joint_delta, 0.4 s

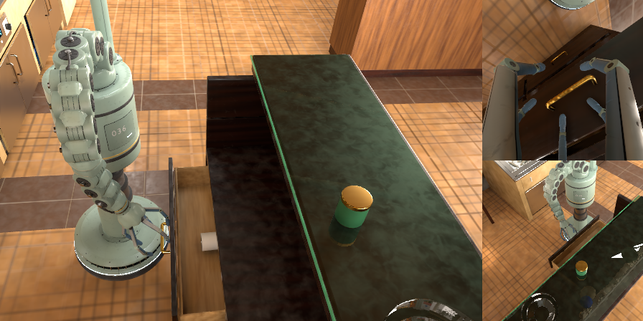R joints 47 31 -4 25 -64 -10 -24, 387 -108 646, 33 34 -88, 63 62 47, 115, tips 0 -66 192, 63 -20 191, 36 50 191, -37 50 191, -63 -20 191. Torso joints 227. Camera 1088 -675 1885, -39 61 -69, 80 60 7

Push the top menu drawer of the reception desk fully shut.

R395501473491590498573513t500500499i500500500m505508500r494508500l500499500
